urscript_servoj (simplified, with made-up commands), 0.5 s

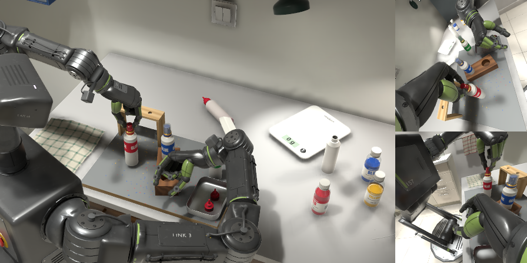R joints 73 41 -74 88 139 -94 -26, 342 -118 120, -78 0 -63, -4 100 5, 23, tips 16 20 124, 15 74 126, 6 43 74, -10 40 66, -21 39 59. L joints 113 49 -96 127 86 -61 41, 401 85 178, 0 0 -100, -74 67 0, 2, tips 15 -35 124, 16 -61 125, 6 -44 66, -10 -40 59, -21 -40 53. Torso joints 271. Base. Camera -291 -846 1187, 53 51 -67, 69 -72 0
right: servoj([1.2747, 0.7148, -1.2890, 1.5305, 2.4205, -1.6425, -0.4497])
right: rq_move(193)
right: set_thumb([0.016, 0.020, 0.124])
right: set_index([0.015, 0.074, 0.126])
right: set_middle([0.006, 0.043, 0.074])
right: set_ring([-0.010, 0.040, 0.066])
right: set_little([-0.021, 0.039, 0.059])
left: servoj([1.9739, 0.8580, -1.6693, 2.2103, 1.4950, -1.0659, 0.7126])
left: rq_move(250)
left: set_thumb([0.015, -0.035, 0.124])
left: set_index([0.016, -0.061, 0.125])
left: set_middle([0.006, -0.044, 0.066])
left: set_ring([-0.010, -0.040, 0.059])
left: set_little([-0.021, -0.040, 0.053])
set_torso([0.271])
set_base([0.000, 0.000, 0.0000])

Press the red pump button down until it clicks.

right: set_middle([0.006, 0.044, 0.074])
right: set_ring([-0.010, 0.040, 0.065])
left: servoj([1.9550, 0.8677, -1.6805, 2.2274, 1.4629, -1.0537, 0.7237])
left: rq_move(255)
left: set_thumb([0.017, -0.051, 0.118])
left: set_index([0.019, -0.046, 0.120])
left: set_middle([0.007, -0.045, 0.063])
left: set_ring([-0.011, -0.042, 0.057])
left: set_little([-0.021, -0.041, 0.051])
